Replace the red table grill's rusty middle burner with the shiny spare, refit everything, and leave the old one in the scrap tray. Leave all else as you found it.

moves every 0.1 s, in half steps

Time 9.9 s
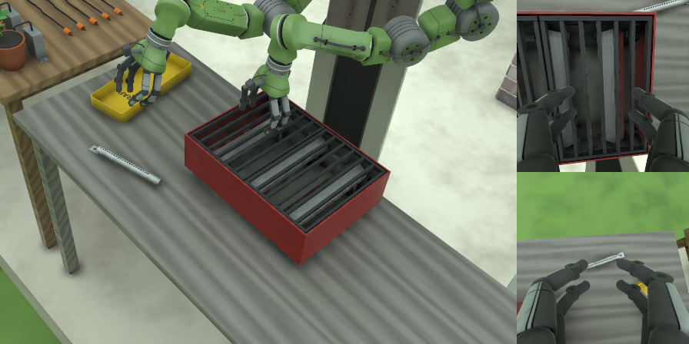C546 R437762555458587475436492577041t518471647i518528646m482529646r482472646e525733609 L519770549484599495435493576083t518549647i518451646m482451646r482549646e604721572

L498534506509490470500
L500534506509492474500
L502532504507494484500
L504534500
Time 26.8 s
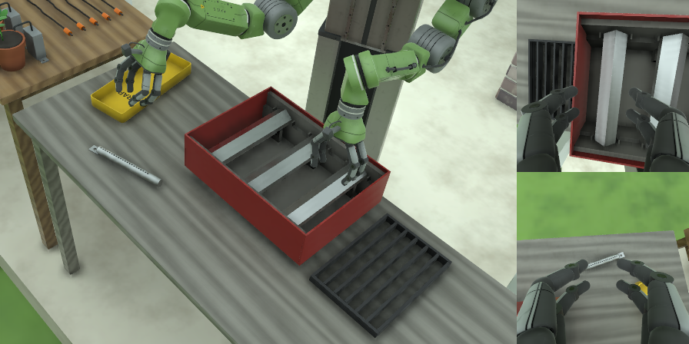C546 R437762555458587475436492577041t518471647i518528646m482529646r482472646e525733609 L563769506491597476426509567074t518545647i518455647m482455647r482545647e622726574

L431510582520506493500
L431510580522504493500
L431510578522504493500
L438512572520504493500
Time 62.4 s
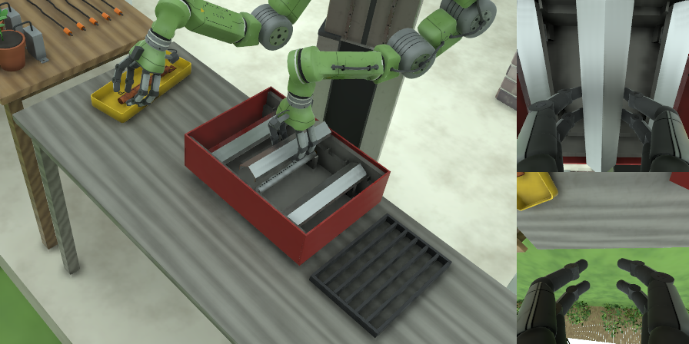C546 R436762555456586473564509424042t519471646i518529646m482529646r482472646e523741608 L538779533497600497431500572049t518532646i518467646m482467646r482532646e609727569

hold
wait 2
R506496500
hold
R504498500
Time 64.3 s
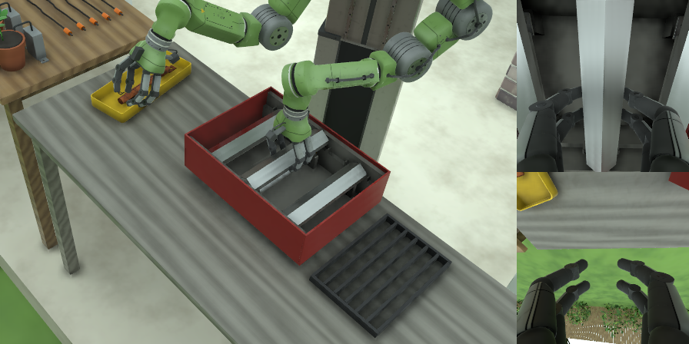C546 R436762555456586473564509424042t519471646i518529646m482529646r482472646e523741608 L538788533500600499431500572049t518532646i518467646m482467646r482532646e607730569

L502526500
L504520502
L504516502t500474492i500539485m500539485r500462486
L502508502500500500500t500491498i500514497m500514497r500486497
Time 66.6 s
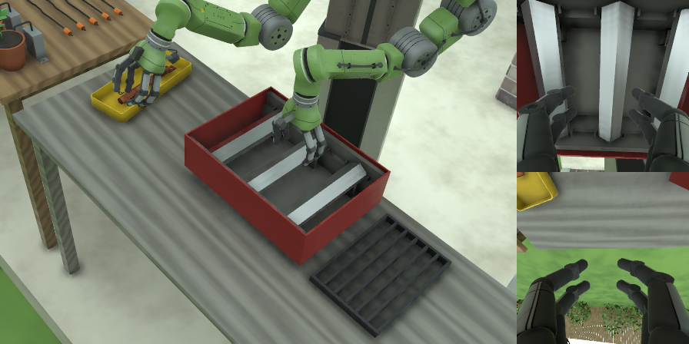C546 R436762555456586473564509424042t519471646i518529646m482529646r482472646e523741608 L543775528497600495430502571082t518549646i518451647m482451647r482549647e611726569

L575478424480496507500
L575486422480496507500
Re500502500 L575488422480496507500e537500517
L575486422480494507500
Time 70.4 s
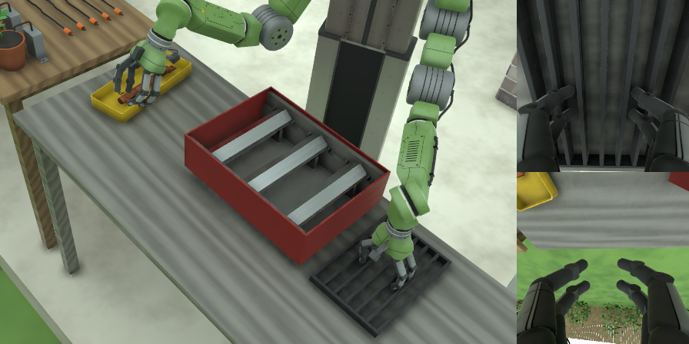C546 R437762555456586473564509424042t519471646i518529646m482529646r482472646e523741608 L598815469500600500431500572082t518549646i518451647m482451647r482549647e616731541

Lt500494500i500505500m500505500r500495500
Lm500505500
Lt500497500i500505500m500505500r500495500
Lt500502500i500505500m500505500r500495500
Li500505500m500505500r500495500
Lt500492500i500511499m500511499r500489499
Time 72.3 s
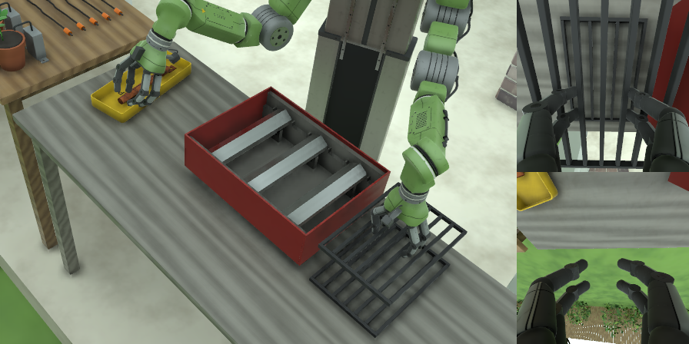C546 R437762555456586473564509424042t519471646i518529646m482529646r482472646e523741608 L598782470500600499431500572067t518541646i518458646m482458646r482541647e617722545

L463402535
L444430556
L430456572498500502500
L423480579
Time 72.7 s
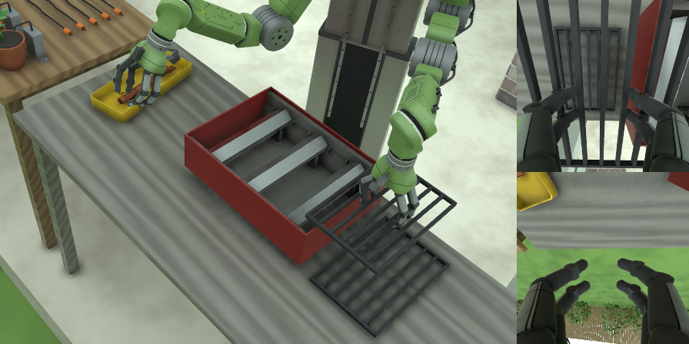C546 R437762554456586473564509424042t519471646i518529646m482529646r482472646e524741608 L589769478500600499431500572067t518541646i518458646m482458646r482541646e616719552

L423488577498498504500
L423490577
L423492577
L423492577498500502500
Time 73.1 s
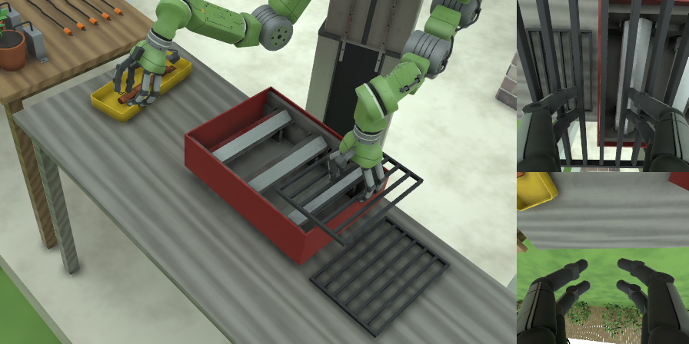C546 R436762555456586473564509424042t519471646i518529646m482529646r482472646e523741608 L570768497498600497430501572067t518541646i518458646m482458646r482541646e614721561

L425492578498500504500
L436500572
L446508558
L471516533
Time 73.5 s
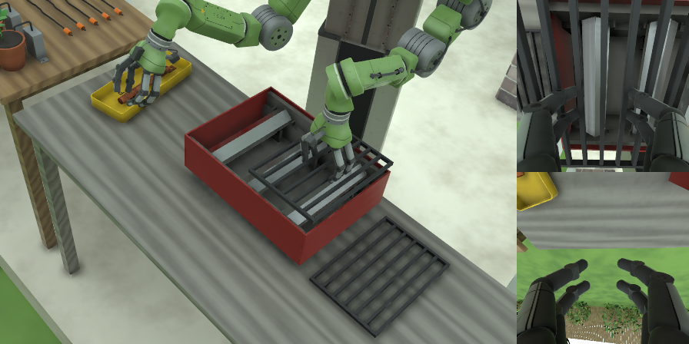C546 R436762555456586473564509424042t519471646i518529646m482529646r482472646e523741608 L555771512497600496430501572067t518541646i518458646m482458646r482541646e613724566

L490518510
L502512500
L504500500
hold
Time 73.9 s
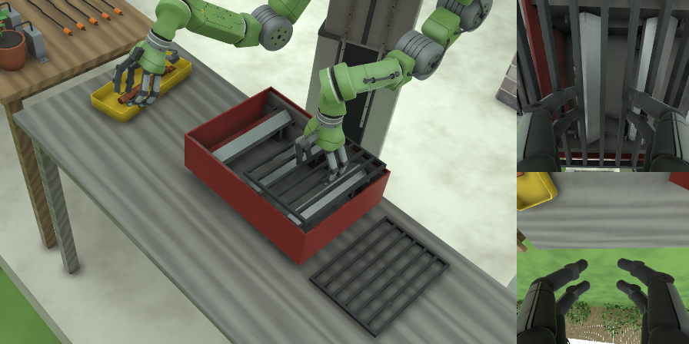C546 R436762554456586473564509424042t519471646i518529646m482529646r482472646e523741608 L554775513497600497430500572067t518541646i518458646m482458646r482541646e612725566

hold
hold
hold
L504500502498502502500
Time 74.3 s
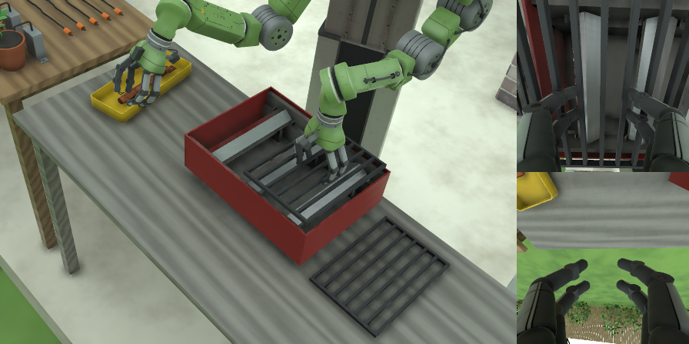C546 R436762555456586473564509424042t519471646i518529646m482529646r482472646e523741608 L554775513497600497430500572067t518541646i518458646m482458646r482541646e612725566

L504508502
L504512502
L502508502
L506504506
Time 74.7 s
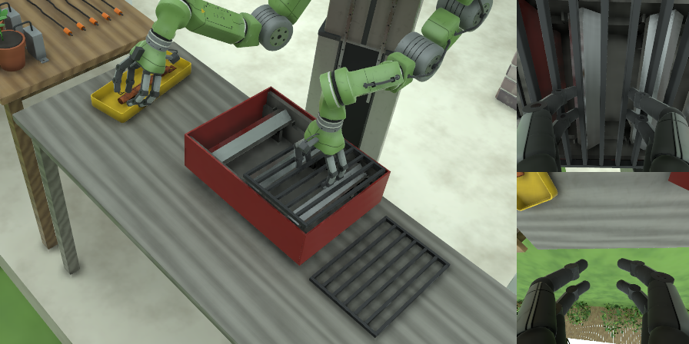C546 R436762555456586473564509424042t519471646i518529646m482529646r482472646e523741608 L554778513496600496431500572067t518541646i518458646m482458646r482541647e613727567

L508498508
L506502506502500496500
L502508502504500494500
L502508498504500496500
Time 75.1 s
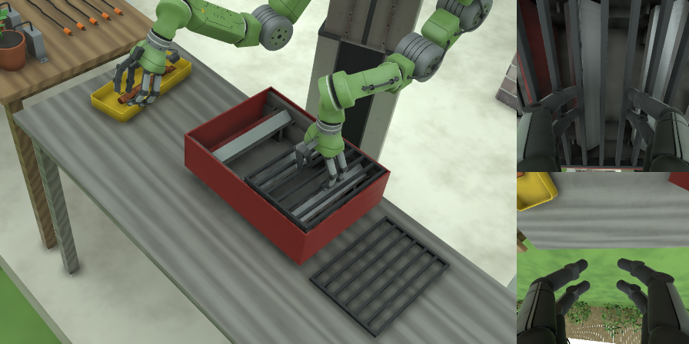C546 R436762555456586473564509424042t519471646i518529646m482529646r482472646e523741608 L555781514499600498431501572067t518541646i518458646m482458646r482541646e613728566

L504512494t500472493i500541488m500541488r500460488
Lt500490499i500515499m500515499r500485499
L506502500t500501500i500499500m500499500r500500501
Lt500501500i500499500m500499500r500501500
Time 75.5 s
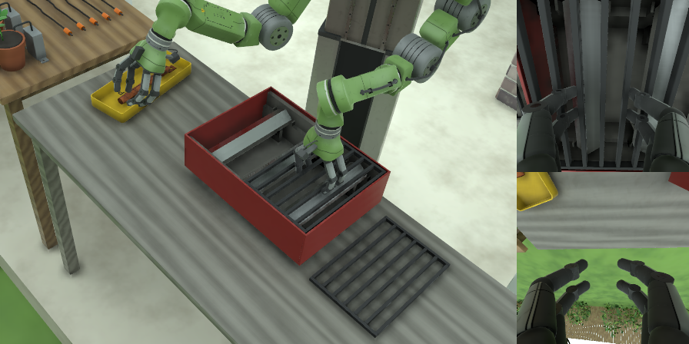C546 R436762555456586473564509424042t519471646i518529646m482529646r482472646e523741608 L555782513499600498431500572070t518543646i518457647m482457647r482543647e612728565

Lt500501500i500499500m500499500r500501500
Lt500501500i500498500m500498500r500501500
Lt500505500i500495500m500495500r500504500
Lt500507500i500494500m500494500r500506500
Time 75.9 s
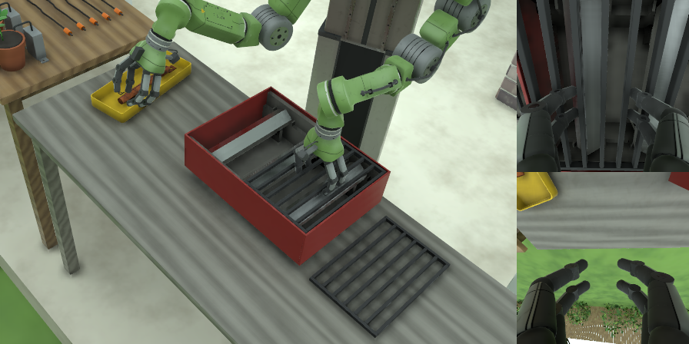C546 R436762555456586473564509424042t519471646i518529646m482529646r482472646e523741608 L555783513499600499431500572076t518546646i518454647m482454647r482546647e612728566

Lt500505500i500496500m500496500
Lt500501500r500502500
hold
hold
L502482500
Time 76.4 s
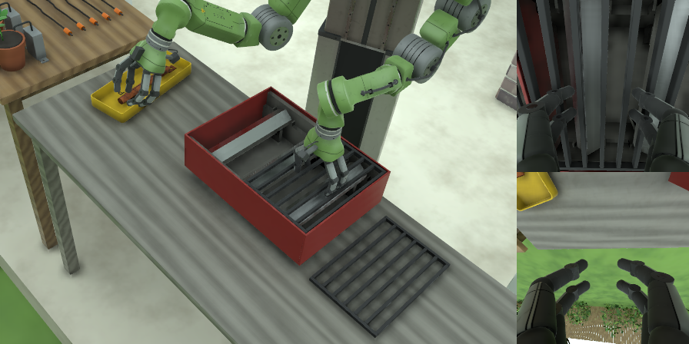C546 R436762555456586473564509424042t519471646i518529646m482529646r482472646e523741608 L555783513499600499431500572083t518550646i518451647m482451647r482550647e612728566

L506466496
L525454479492498504500
L545454460484496507500
L562462442476494509500
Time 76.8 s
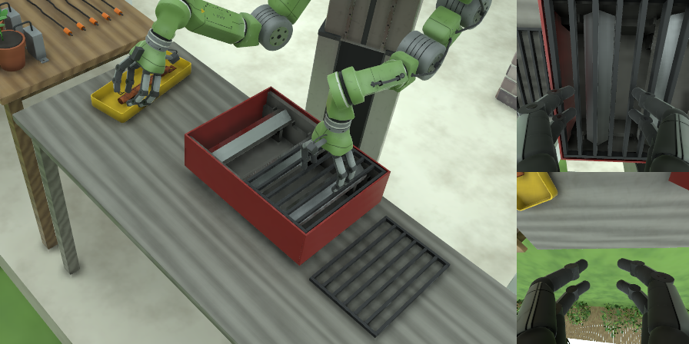C546 R436762555456586473564509424042t519471646i518529646m482529646r482472646e523741608 L560774508496600493430503571083t518550646i518450647m482451647r482550647e615726567

L570472432472494511500
L574476428472492511500
Re500502500 L575480426472492511500e531508527
L572490428470492513500
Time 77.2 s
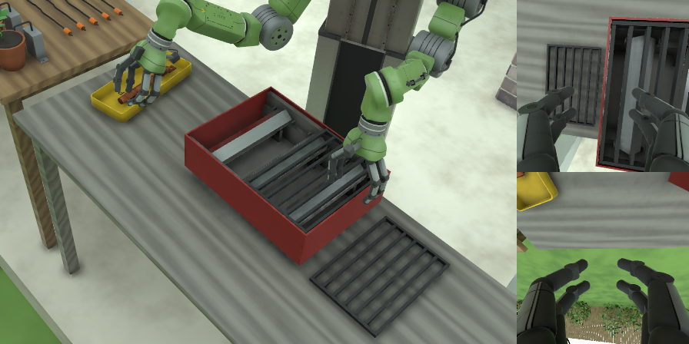C546 R437762555456586473564509424042t519471646i518529646m482529646r482472646e523741608 L575769492489595472426510566083t518550646i518450647m482451647r482550647e622728572

L570500432468492513500
L562516442480494507500
L552530452494498502500
L541546457510504494500
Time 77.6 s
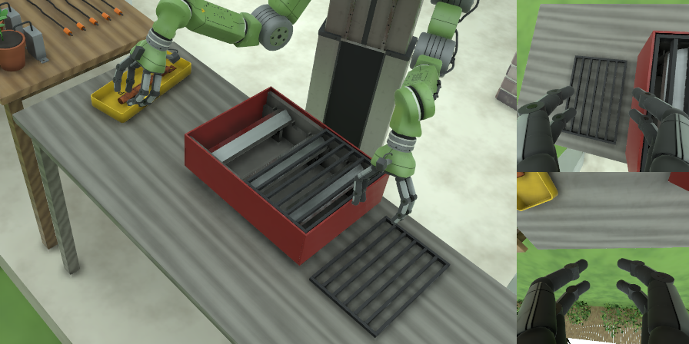C546 R436762555456586473564509424042t519471646i518529646m482529646r482472646e523741608 L586771480484590459422514561083t518550646i518450647m482451647r482550647e625732574

L535558465524506487500
L527570473531506485500
L523578479533508485500
L523582483533508485500
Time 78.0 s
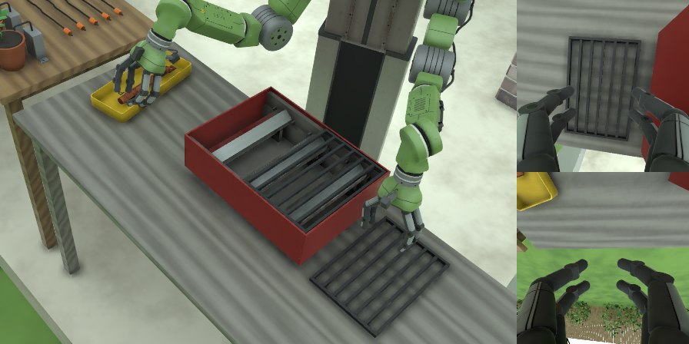C546 R436762555456586473564509424042t519471646i518529646m482529646r482472646e523741608 L593785473490597477426509567083t518550646i518450647m482451647r482550647e621730559

L519582485530506487500
L516576489524506489500
L512566492516504493500
L506550496508502496500
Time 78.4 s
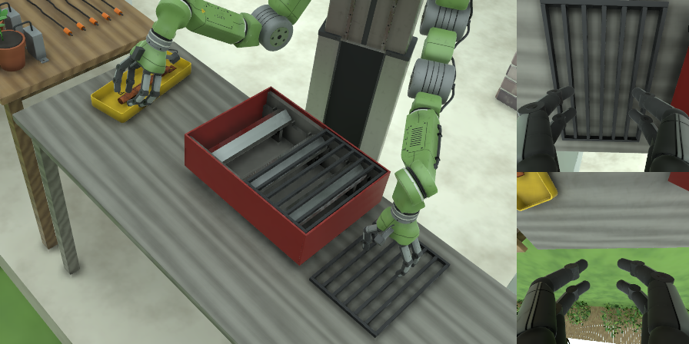C546 R437762555456586473564509424042t519471646i518529646m482529646r482472646e523741608 L598804470499600499430500572083t518550646i518450647m482451647r482550647e617729545

L502534500
L502518502
hold
L500500502
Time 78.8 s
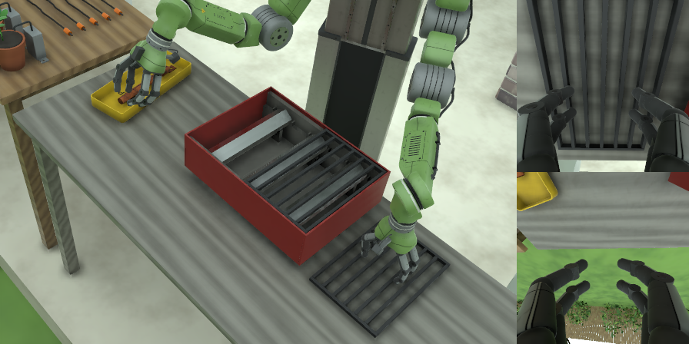C546 R437762555456586473564509424042t519471646i518529646m482529646r482472646e523741608 L598809470500600500431500572083t518550646i518450647m482451647r482550647e617730543

hold
hold
hold
L500508498
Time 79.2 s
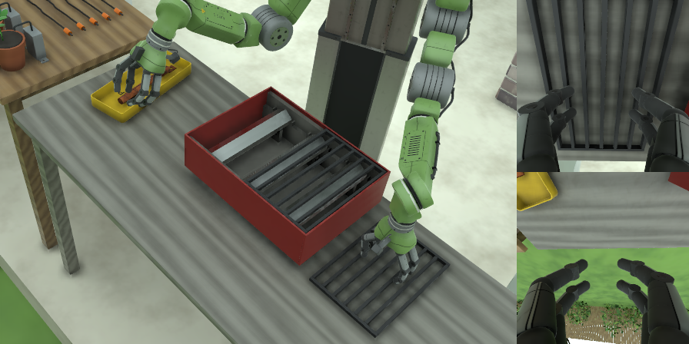C546 R436762555456586473564509424042t519471646i518529646m482529646r482472646e523741608 L598809470500600500431500572083t518550646i518450647m482451647r482550647e617730543

L498518498
L498524500
L498526500
L500522500
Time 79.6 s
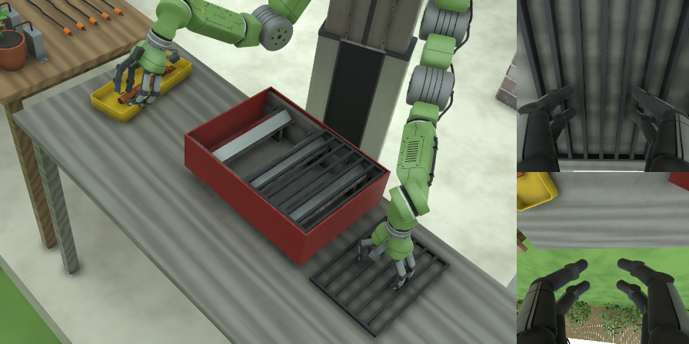C546 R436762555456586473564509424042t519471646i518529646m482529646r482472646e523741608 L597814469500600500431500572083t518550646i518450647m482451647r482550647e616731541

L502518502
L502510502
hold
hold
Lt500494500i500505500m500505500r500496500
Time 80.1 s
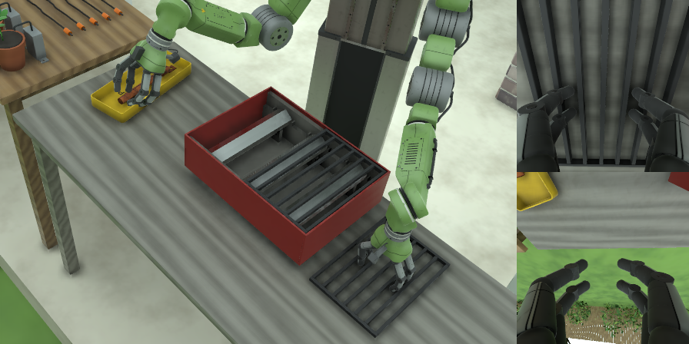C546 R436762555456586473564509424042t519471646i518529646m482529646r482472646e523741608 L597817469500600500431500572083t518550646i518450647m482451647r482550647e616731541

hold
Lm500505500r500495500
Li500505500m500505500r500495500
Lt500504500i500505500m500505500r500495500
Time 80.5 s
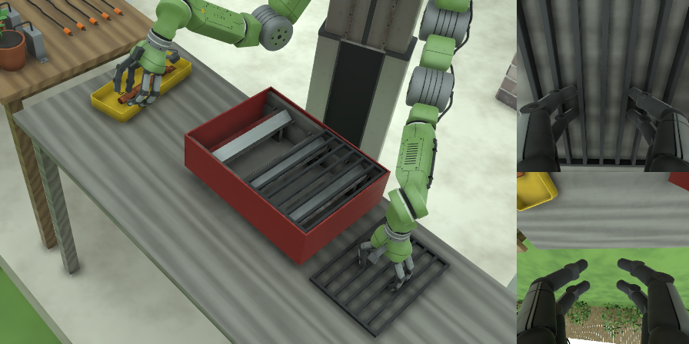C546 R436762555456586473564509424042t519471646i518529646m482529646r482472646e523741608 L597817469500600500431500572074t518545646i518454647m482455646r482547647e616731541

Li500505500m500505500r500495500
Li500505500m500501500r500495500
Li500500501r500499500
Lt500485499i500520498m500520498r500480498
Lt500470495i500539490m500539490r500460490
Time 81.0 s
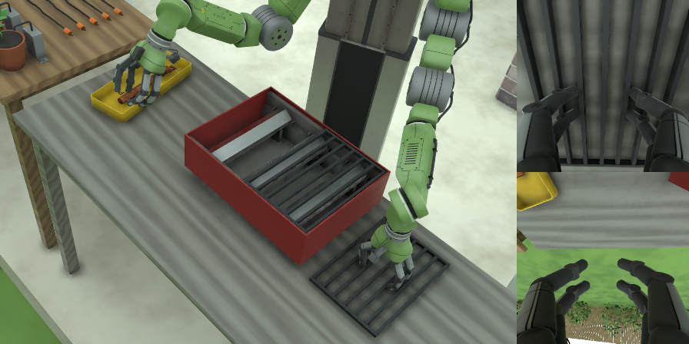C546 R437762555456586473564509424042t519471646i518529646m482529646r482472646e523741608 L597817469500600500431500572069t518544646i518458647m482459647r482543647e616732541

Lt500462490i500553480m500552480r500447481
hold
L500492504t500465491i500551480
L502476504m500551480
L500450502
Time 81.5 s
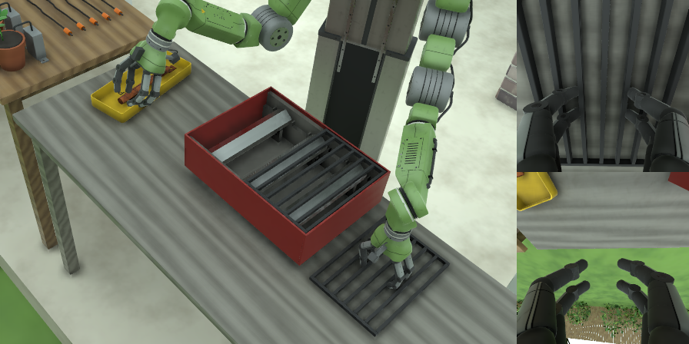C546 R436762554456586473564509424042t519471646i518529646m482529646r482472646e523742608 L597816470500600501431500572067t519542646i518459647m482459646r482542646e616732542

L500420496498500500500
L500398496
L500374498
L498364498
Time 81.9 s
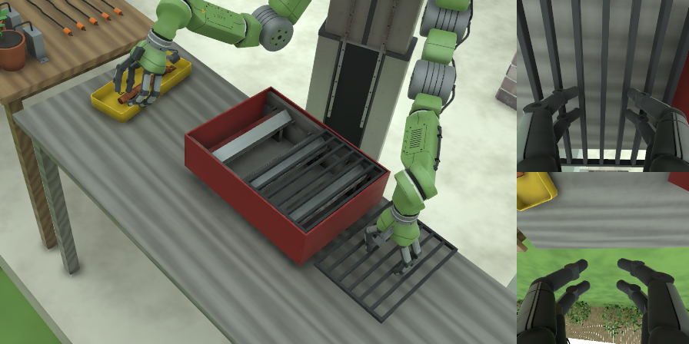C546 R437762555456586473564509424042t519471646i518529646m482529646r482472646e523741608 L598798470500600500431500572067t519542646i518459647m482459646r482542646e617728544

L496366498
L488376508
L473386525
L452410546
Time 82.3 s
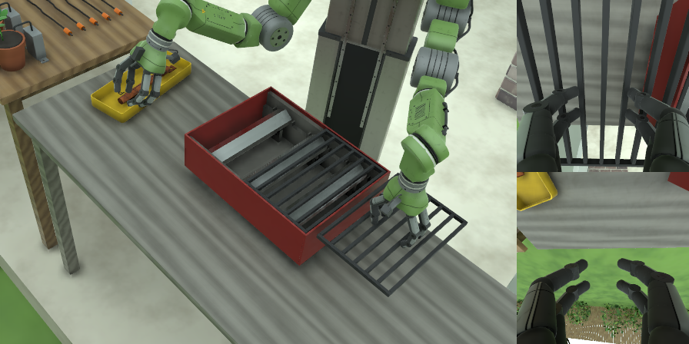C546 R437762554456586473564509424042t519471646i518529646m482529646r482472646e523741608 L595775472500600500431500572067t519542646i518459646m482459646r482542646e617720546

L434440568
L423468579498500502500
L419482581
L419486581
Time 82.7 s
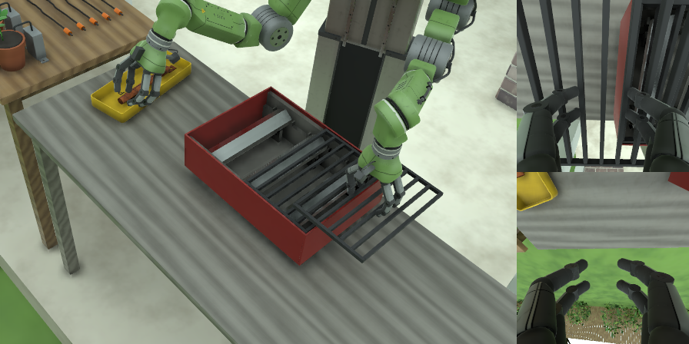C546 R436762555456586473564509424042t519471646i518529646m482529646r482472646e523741608 L580769488500600499431501572067t519542646i518459646m482459646r482542646e615720556

L419490581500500502500
L421490581
L421490581
L421490583500500504500
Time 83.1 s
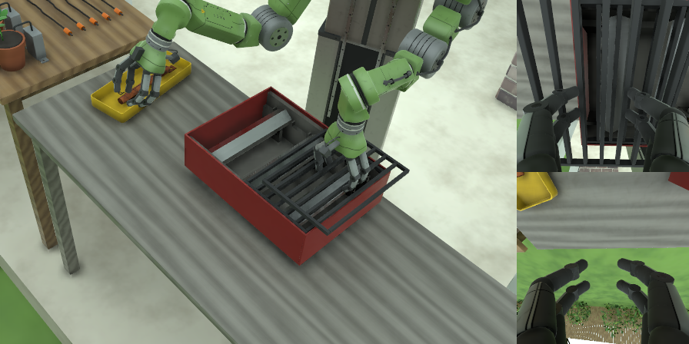C546 R436762554456586473564509424042t519471646i518529646m482529646r482472646e523741608 L562769505500600499431501572067t519542646i518459647m482459646r482542646e612722563

L423490583
L423490583
L421488581500500502500
L421488581
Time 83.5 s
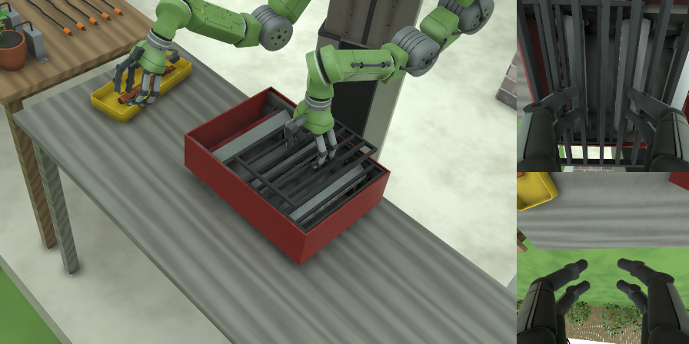C546 R436762555456586473564509424042t519471646i518529646m482529646r482472646e523741608 L547769520499600498431501572067t519542646i518459647m482459646r482542646e608723566

L423490581500500504500
L423490581
L423490581
L427494578498500504500
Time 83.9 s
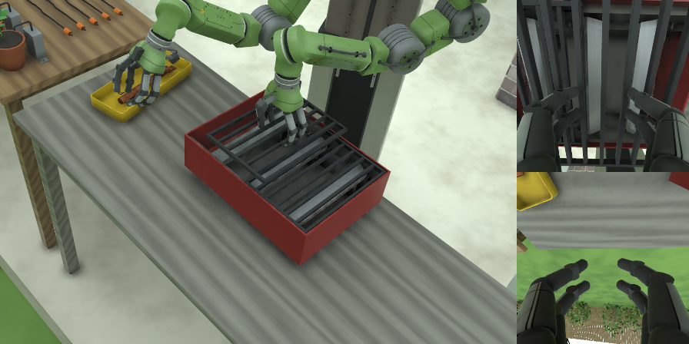C546 R436762555456586473564509424042t519471646i518529646m482529646r482472646e523741608 L528769539498600498431501572067t519542646i518459647m482459646r482542646e600723568

L434502570
L452510550
L479516523
L500516504
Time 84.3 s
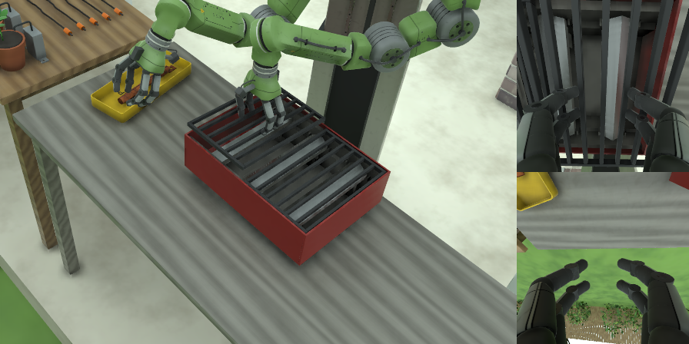C546 R436762555456586473564509424042t519471646i518529646m482529646r482472646e523741608 L518772550498600496430501572067t519542646i518459647m482459646r482542646e593725570

L504504498
L504494498
hold
hold
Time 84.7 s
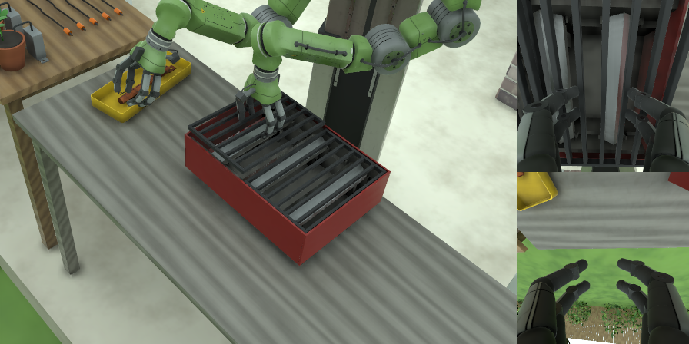C546 R436762555456586473564509424042t519471646i518529646m482529646r482472646e523741608 L518775550497600497430500572067t519542646i518459647m482459646r482542646e594726570

hold
hold
hold
hold
